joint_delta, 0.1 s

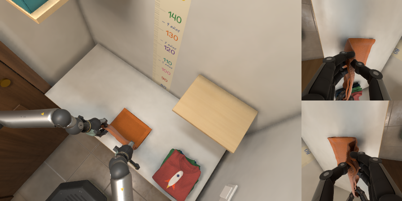R joints 80 32 -87 86 -63 -18 -42, 669 -101 127, 38 21 -90, -93 3 -38, 3, tips 0 -8 143, 23 5 145, 0 13 148, -23 5 145. L joints 78 26 -83 82 -68 -23 -41, 672 72 126, 38 -16 -91, 92 3 38, 2, tips 0 6 143, 23 -2 144, 0 -14 148, -23 -6 145. Torso joints 744. Base. Camera 635 -269 1176, 28 21 -94, 62 -78 1

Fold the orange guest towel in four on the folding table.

R498506501512498497506497t500509495i500496498m500489496r500496498 L498504501513496496509498t500489495i500500500m500513495r500505498 B504500500
